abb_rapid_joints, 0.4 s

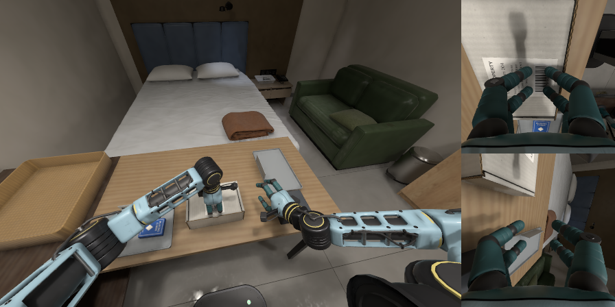R joints 49 79 -99 141 -27 -52 97, 418 -196 950, 85 23 -47, 46 12 88, 40, tips 19 -28 131, 19 28 131, -19 28 131, -19 -28 131. L joints 48 12 -67 89 48 -98 66, 431 -6 878, 2 -1 -100, -100 0 -2, 18, tips 19 17 131, 19 -17 131, -19 -16 131, -19 16 131. Torso joints 755. Base. Camera 132 -16 1458, 70 -13 -70, -18 -98 0
T_ROB_R: MoveAbsJ [49.2,79.4,-99.2,141.4,-26.9,-51.6,97.2], vmax, fine, tool0;
T_ROB_R: g_MoveTo 40.1;
T_ROB_R: Set_thumb [18.6,-28.0,131.2];
T_ROB_R: Set_index [18.6,28.3,130.9];
T_ROB_R: Set_middle [-18.6,28.0,131.3];
T_ROB_R: Set_ring [-18.6,-28.1,130.9];
T_ROB_L: MoveAbsJ [48.3,11.7,-67.2,89.5,47.8,-97.8,65.7], vmax, fine, tool0;
T_ROB_L: g_MoveTo 17.5;
T_ROB_L: Set_thumb [18.5,17.2,131.4];
T_ROB_L: Set_index [18.6,-16.6,131.0];
T_ROB_L: Set_middle [-18.6,-16.4,130.6];
T_ROB_L: Set_ring [-18.6,16.3,131.0];
Set_torso [754.8];
Set_base [0.0,0.0,0.0];

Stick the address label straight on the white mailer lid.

T_ROB_R: MoveAbsJ [49.1,79.4,-99.3,141.6,-26.9,-51.8,97.1], vmax, fine, tool0;
T_ROB_R: g_MoveTo 40.3;
T_ROB_R: Set_thumb [18.5,-28.4,131.2];
T_ROB_R: Set_index [18.6,28.4,130.8];
T_ROB_R: Set_middle [-18.6,27.9,131.5];
T_ROB_R: Set_ring [-18.6,-28.2,130.9];
T_ROB_L: MoveAbsJ [46.4,19.5,-60.8,101.5,50.8,-99.8,70.3], vmax, fine, tool0;
T_ROB_L: g_MoveTo 60.8;
T_ROB_L: Set_thumb [18.5,38.8,130.6];
T_ROB_L: Set_index [18.6,-38.1,131.5];
T_ROB_L: Set_middle [-18.6,-38.9,131.2];
T_ROB_L: Set_ring [-18.6,39.2,131.4];
Set_base [-0.1,0.1,0.0];
